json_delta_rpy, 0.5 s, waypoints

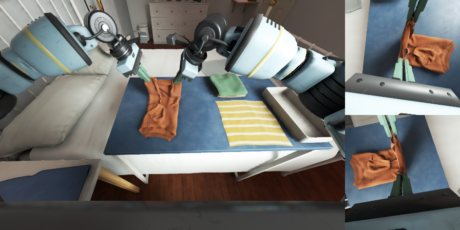R 621 -17 949, 26 39 -88, 96 -11 24, 5. L 632 107 951, 17 -43 -88, -97 9 -23, 4. Base. Head 0 52. Camera 212 0 1232, 62 0 -78, 0 -100 0

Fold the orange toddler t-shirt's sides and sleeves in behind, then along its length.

{"right": {"position": {"x": 13.1, "y": -2.3, "z": 0.1}, "rotation": {"roll": 0.0, "pitch": -0.1, "yaw": -0.1}}, "left": {"position": {"x": 13.4, "y": -1.8, "z": 0.1}, "rotation": {"roll": 0.1, "pitch": -0.2, "yaw": 0.1}}, "base": {"forward": -12.7, "left": -0.2, "turn_left": 0.1}}
